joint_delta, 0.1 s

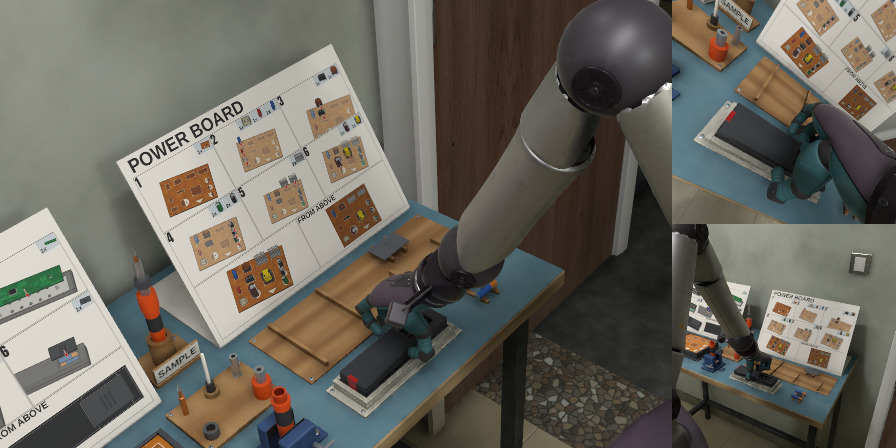R joints -41 35 -14 118 -12 -9 24, 475 237 29, -1 2 -100, 93 36 0, 31, tips 16 15 108, 16 78 109, 6 43 70, -10 41 62, -22 40 55. Torso joints 663. Camera -313 596 903, 75 -28 -60, -41 -91 -9

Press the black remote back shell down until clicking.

R479480482501506523494494t501504499i501496499m500500505r500500505l501499505
